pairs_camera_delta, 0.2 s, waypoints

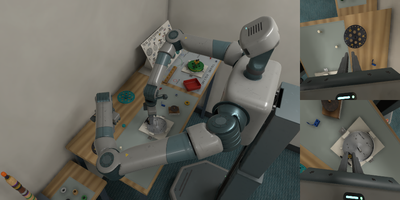R 7 130 1383, 1 68 73, 12 73 -68, 15. L -220 174 1246, 1 68 73, -87 -35 33, 13. Base. Camera 1139, -1 -68 -73

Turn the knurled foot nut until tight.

R: position x=-1 y=+3 z=-3 rotation rx=+0.4 ry=+34.7 rz=+37.3 grip=-15 | L: position x=+0 y=+0 z=-1 rotation rx=+0.1 ry=+0.4 rz=+0.2 grip=+1 | base forward=+0 left=+0 turn_left=+0.0
